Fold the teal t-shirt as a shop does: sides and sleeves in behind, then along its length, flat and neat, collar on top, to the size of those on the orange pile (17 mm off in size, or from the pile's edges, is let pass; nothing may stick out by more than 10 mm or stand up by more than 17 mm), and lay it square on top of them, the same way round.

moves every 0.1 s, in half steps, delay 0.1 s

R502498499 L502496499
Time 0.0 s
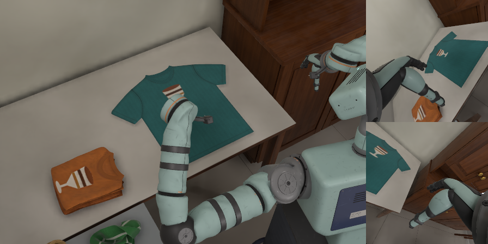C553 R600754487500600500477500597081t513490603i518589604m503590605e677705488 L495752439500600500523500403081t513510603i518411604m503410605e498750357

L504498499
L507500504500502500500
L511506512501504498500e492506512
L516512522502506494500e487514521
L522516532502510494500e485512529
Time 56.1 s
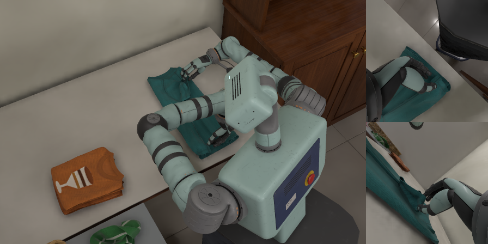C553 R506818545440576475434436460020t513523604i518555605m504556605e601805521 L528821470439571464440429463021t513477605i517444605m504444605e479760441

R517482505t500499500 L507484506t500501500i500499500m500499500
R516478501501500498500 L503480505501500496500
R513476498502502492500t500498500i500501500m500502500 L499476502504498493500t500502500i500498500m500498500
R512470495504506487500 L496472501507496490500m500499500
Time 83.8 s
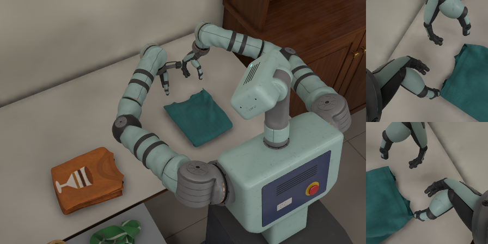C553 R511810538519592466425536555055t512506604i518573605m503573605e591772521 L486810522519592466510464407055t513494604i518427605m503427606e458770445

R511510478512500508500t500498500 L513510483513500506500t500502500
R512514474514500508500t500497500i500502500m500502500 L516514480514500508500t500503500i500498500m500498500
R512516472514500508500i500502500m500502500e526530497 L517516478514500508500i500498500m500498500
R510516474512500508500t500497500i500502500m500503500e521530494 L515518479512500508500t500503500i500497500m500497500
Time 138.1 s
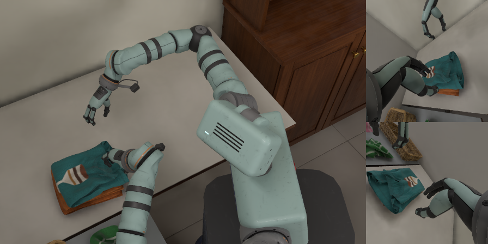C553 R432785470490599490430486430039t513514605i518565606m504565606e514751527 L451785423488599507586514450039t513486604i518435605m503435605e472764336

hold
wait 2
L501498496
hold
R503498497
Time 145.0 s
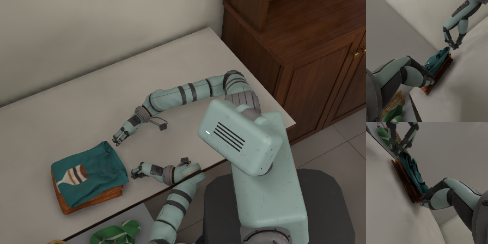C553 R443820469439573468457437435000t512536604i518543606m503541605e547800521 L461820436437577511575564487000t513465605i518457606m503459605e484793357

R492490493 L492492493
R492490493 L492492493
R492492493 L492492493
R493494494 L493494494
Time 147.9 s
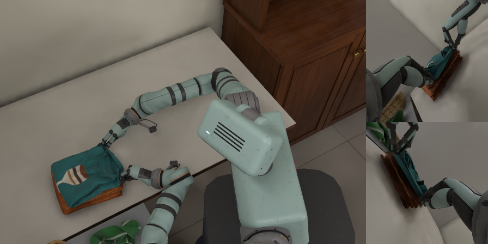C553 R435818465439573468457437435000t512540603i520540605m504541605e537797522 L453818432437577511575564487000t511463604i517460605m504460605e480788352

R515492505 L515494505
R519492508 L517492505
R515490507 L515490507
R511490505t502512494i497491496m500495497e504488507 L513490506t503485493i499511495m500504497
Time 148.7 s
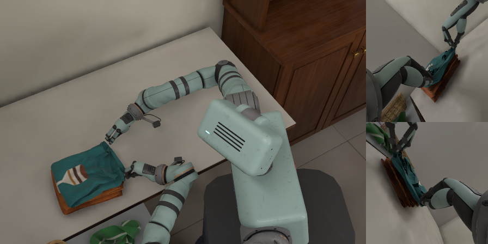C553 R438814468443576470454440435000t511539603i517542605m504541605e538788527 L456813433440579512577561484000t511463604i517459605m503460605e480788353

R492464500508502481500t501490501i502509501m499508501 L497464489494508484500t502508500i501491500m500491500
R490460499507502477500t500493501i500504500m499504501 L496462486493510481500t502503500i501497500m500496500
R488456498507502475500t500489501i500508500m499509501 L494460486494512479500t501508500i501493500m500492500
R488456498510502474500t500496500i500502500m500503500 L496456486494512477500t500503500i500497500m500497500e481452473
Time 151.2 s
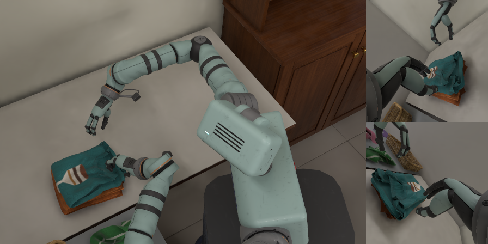C553 R430798465480591465447459425035t512516605i518563606m504563606e516771527 L450797427460590514584543467034t512484604i518437605m503437605e474774339

R498522487477480514500 L492520500510492524500e505520504
R498522487479482515500 L492518498510492524500
R498520487479482515500 L492516500508494521500
R499516489482484511500e487570461 L494514500507494519500
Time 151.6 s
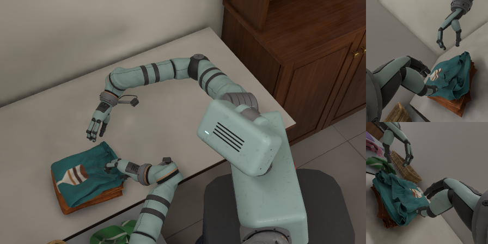C553 R428803462476581446464441427035t512516605i518563606m504563606e515788521 L447802427443581517577559476034t512484604i518437605m503437605e475779340

R498512491487488509500e487562461 L494512498506494516500
R500508492490492505500e488542469 L498508499503496511500
R502504494493494504500e490526478 L500504500502498507500
L501500498
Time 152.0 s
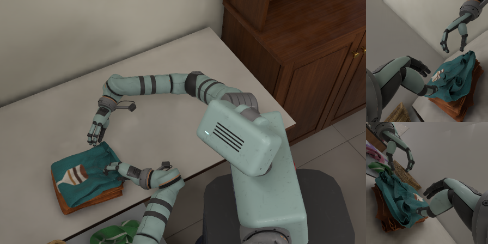C553 R428806460477574436474432431035t512516605i518563606m504563606e513798515 L446804427435574518571568481034t512484604i518437605m503437605e476782342

hold
hold
hold
R501500498 L501500498
R501506498 L501506498
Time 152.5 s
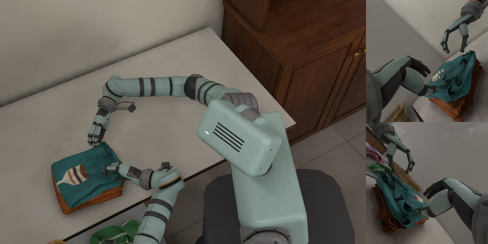C553 R428806460477573436475432432035t512516605i518563606m504563606e513798515 L445805427434573518571568481034t512484604i518437605m503437605e476782342

R501512498 L501512498
R501516498 L501516498
R499518496 L501518498
R499518498 L501518498
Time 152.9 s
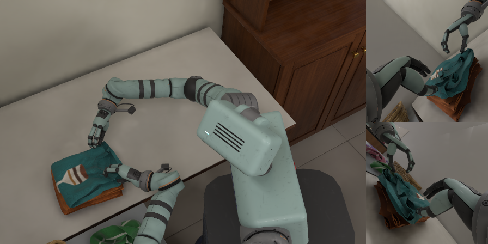C553 R427810460477573436475432432035t512516605i518563606m504563606e513800513 L445808427434573518571568481034t512484604i518437605m503437605e477784342

R501512498 L500512500
R501506496 L498508499
R500502494 L496502499e497492503
R500498492 L496498501e496488505
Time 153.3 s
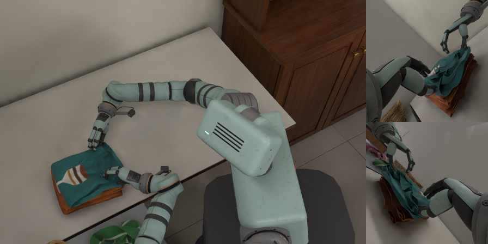C553 R427813460477573436475432432035t512516605i518563606m504563606e512801512 L444812427434573518571568481034t512484604i518437605m503437605e477784342

R500498487 L491496502
R501498484t501499500 L489496503
R502498480 L486496504
R503496478t501498500 L486496506
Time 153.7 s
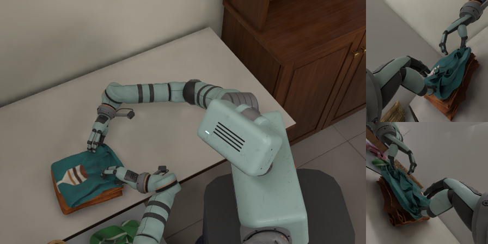C553 R427813457477573436475432431034t512516605i518563606m504563606e512802511 L442812428434573518571568481034t512484604i518437605m503437605e477782343

R502496480 L486496504
R503498482 L489494503
R502498486 L491494502
R503498490 L496496501
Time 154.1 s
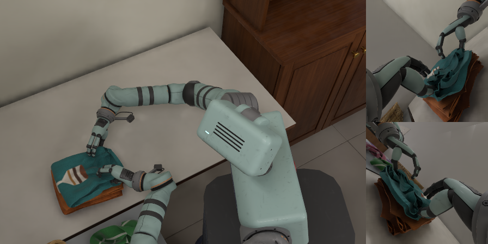C553 R427813454477573436475432431035t513516604i518563606m504563606e511802510 L438811430434573518571568481034t512484604i518437605m503437605e476781344

R502498492
hold
hold
L501498498
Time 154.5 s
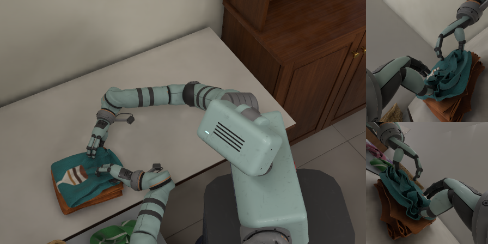C553 R427813453477573436475432431034t513516604i518562605m504562605e511803510 L438811430434573518571568481034t512484604i518438605m503437605e476781344

Rt501498500
hold
Rt500499500i500499500m500499500 L502496499i500501500
Rt501500500
Rt500500501i500498499m500498499 Lt500499500
R502498499t500501500i500497499 L503498497
Rt500505499i500495499m500498499 L505498497t501494499i500503499m500501500
R504498499t500503500i500498500m500497500 Lt500497500i500503500m500502500
Rt500504500i500497500m500496500 L505498497t500496500i500504500m500504500
R504496501i500497501m500496501 L507498498t500497501i500503501m500504501
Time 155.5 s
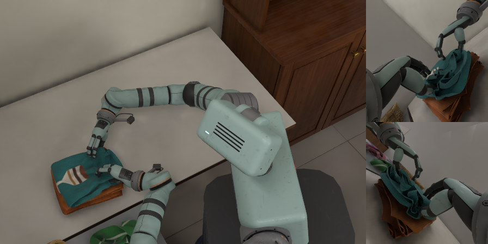C553 R427813453477573436475432431026t513520604i518558605m504559605e512803510 L438812430434573518571568481028t513480604i518441605m503439605e476781344

Rt500504500m500496500 Li500504500m500504500
R504494501t500504500i500496500m500495500 L505496497t500496500i500505500m500505500
R504494501t500504500i500494500m500495500 L505496497t500495500i500505500m500505500
R504494501t500504500i500494500m500495500 L507496498t500495500i500505500m500505500e498494501
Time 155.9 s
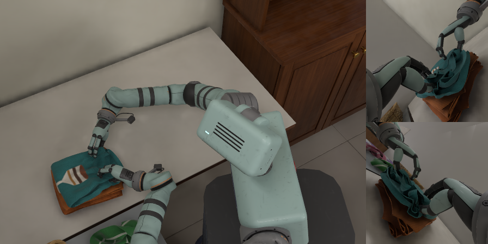C553 R427813453477573436475432431018t513524604i517555605m504554605e512803511 L439812430434573518571568481020t513477605i518445605m503444605e476782344

R504494501i500494500m500495500 L507496498t500495500i500505500m500505500
R503494503t500504500i500495500m500495500 L505496497t500495500i500505500m500505500
Rt500504500m500496500 L505496497t500495500i500504500m500505500
R504496501t500504500 L505496497t500498499i500502499m500501499
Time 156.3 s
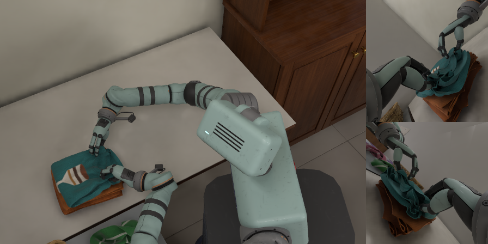C553 R428813454477573436475432431008t513527604i518548606m504549605e513802511 L440811429434573518571568481008t513471605i518451606m503450605e476781344

Rt500501499i500497499 Lt500493498i500505498m500502499
R502496499t500506498i500494498m500497499 Lt501489496i499508497m500503499
Rt501510497i500491497m500495498 Lt501488496i499508498m500504499
Rt501513496i499491497
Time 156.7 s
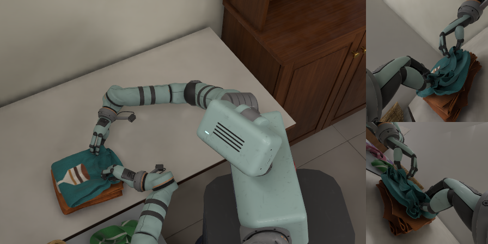C553 R428812454477573436475432431004t513529604i518546605m504547605e513802511 L440811429434573518571568481002t513468604i517454605m503453604e476782344

R502494499 L504496499
Li500507497
R502496499i500491496
Rm500495498
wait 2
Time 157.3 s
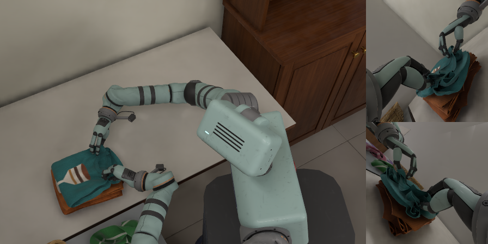C553 R428812455477573436475432431004t513530604i518546605m503547606e513802511 L440811429434573518571568481002t513468604i518454605m503453604e476782344

R502502499 L502502499
R502506499 L502506499
R502508499 L501508498
R502508501 L501508496
R501506504 L503504497
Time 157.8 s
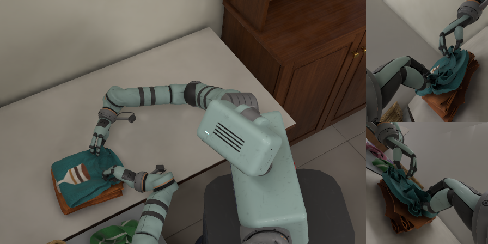C553 R428814455477573436475432432004t513530604i519546605m503547606e513803511 L440813429434573518571568481002t513468604i518454605m503453604e477783344

R500502508 L503500497
R497498511 L504500495
R494498513 L504500493
R492498512 L504498493
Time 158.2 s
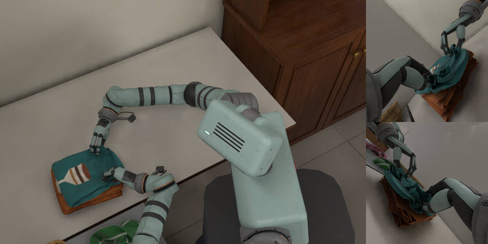C553 R427815457477573436475432432004t513530604i519546605m503547606e512803510 L441814429434573518571568481002t513468604i518454605m503453604e477783343

R492498514 L504498493
R497498511 L506498495
R498496508 L506496495
R501490504 L503492497
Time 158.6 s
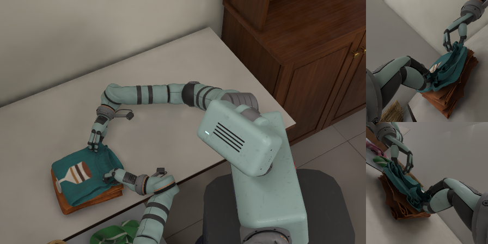C553 R425815460477573436475432432004t513530604i519546605m503547606e511802510 L441814428434573518571568481001t513468604i518454605m503453604e477784342

R502486501 L502488499
R502478499 L504482499e496488501
R504474499 L505478497
R504476499 L505480497
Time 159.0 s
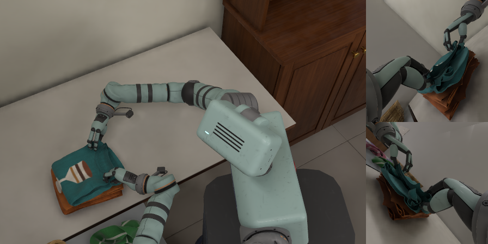C553 R425812460477573436475432431004t513530604i519546605m503547606e511801511 L442811428434573518571568481001t513467604i518454605m503453604e476782342

R504480499 L505484497
R506486500 L506490500
R506494500 L508496500
R508496500 L511498499
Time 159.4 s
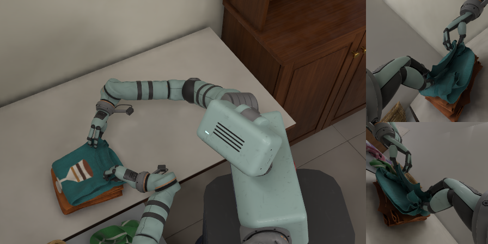C553 R426810460477573436475432431004t513530604i519546605m503547606e512800512 L443810428434573518571568481001t513467604i518454605m503453604e477782342

R511496499 L513496500
R513496500 L512496502
R512496502 L512496502
R510496501 L512496502
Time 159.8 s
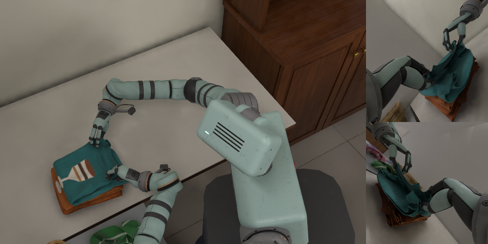C553 R428810460477573436475432431004t513530604i519546605m503547606e514800513 L444810429434573518571568481001t513467604i518454605m503453604e477784343

R510496501 L510498501
R508496500 L507498498
R506496500 L505496497
hold
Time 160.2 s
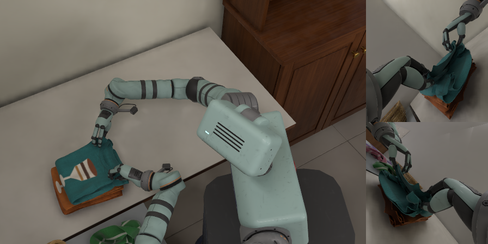C553 R430810461477573436475432432004t513530604i519546605m503547606e515800514 L446810429434573518571568481001t513467604i518454605m503453604e478785343

hold
R501494498
R501494496t501508497i499494498m501497498
R502492494t500502499i499501499m500501499
R502490494t500499500i499504500m500503499
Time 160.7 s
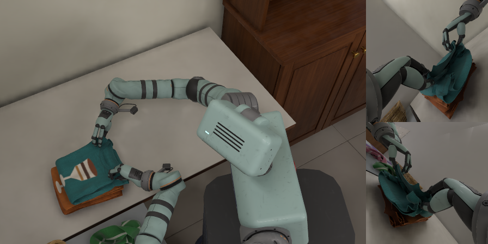C553 R430810461477573436475432431004t513530604i519546605m504547606e515800514 L446810429434573518571568481001t513467604i518454605m503453604e478785343

R502488494t500494501i499509500m500507500
R502488494t500496501i500506500m500505500
R502488494t500493500i500507500m500506500
Rt500496500i500503500
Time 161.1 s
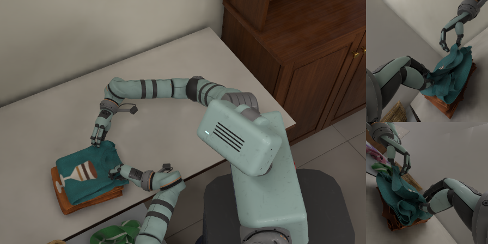C553 R429808460477573436475432431015t513526605i518554605m503553605e514800514 L446810429434573518571568481001t513467604i518454605m503453604e478785343

R503492497
R502492499
R502492499
hold
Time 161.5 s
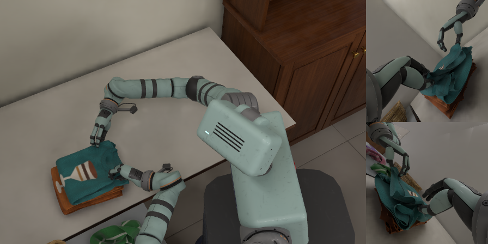C553 R429807460477573436475432431021t513522605i518556605m503556605e514799514 L446810429434573518571568481001t513467604i518454605m503453604e478785343

hold
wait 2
R504496495
R504498493t500501500m500499500
R505502491
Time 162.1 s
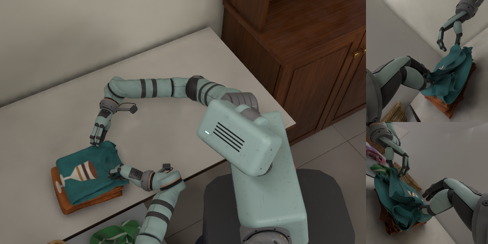C553 R430807459477573436475432432022t513522605i518556605m503556605e514799514 L446810429434573518571568481001t513467604i518454605m503453604e478785343

R503502489t500502500m501500500
R503500489t500501500i500499500m500499500
R505500491t500502500i500497500m500498500
Rt500504499m500499500
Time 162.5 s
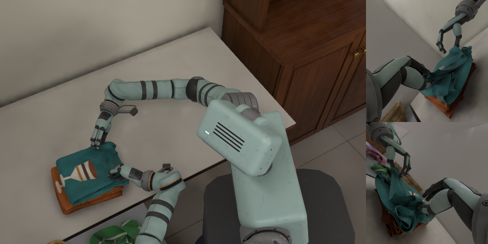C553 R430808457477573436475432431019t513524605i518556605m504555605e515800514 L446810429434573518571568481001t513467604i518454605m503453604e478785343

R505498497t500502500m500498500
R504500499t500501500m500499500
R504500501t500504499i500497499m500498499
R503500503t500501500i500498500m500498500
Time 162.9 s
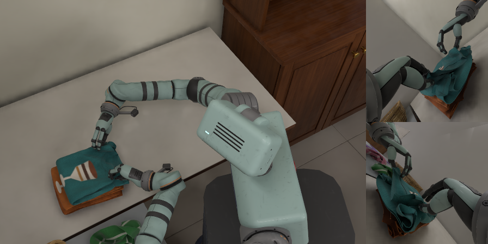C553 R430808457477573436475432431014t513527604i518553605m504553605e515801514 L446810429434573518571568481001t513467604i518454605m503453604e478785343

R504500501t500504500i500496500m500496500
R504498501
Rt500504500i500496500m500496500
Rt500504500i500495500m500496500
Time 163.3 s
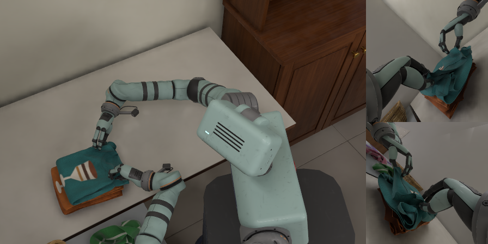C553 R431809458477573436475432431007t513530604i518549605m504550605e515801514 L446810429434573518571568481001t513467604i518454605m503453604e478785343

R502498499t500504500m500496500
Rt500504500i500495500m500495500
Rt500505500i500494499m500495500
Rt500506500i500493499m500495500
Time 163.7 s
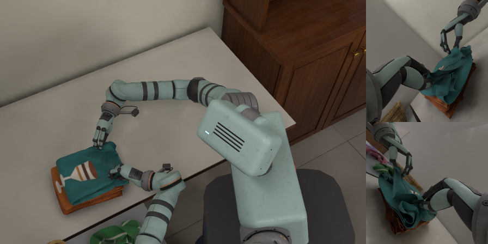C553 R431809458477573436475432431001t512532605i518546606m504545606e516801514 L446810429434573518571568481001t513467604i518454605m503453604e478785343

Rt500506500i500493498m500494500
Rt500504498i500494498m500495499
Rt501511497i499493498m500496498
Rt501518495i498489496m500494497
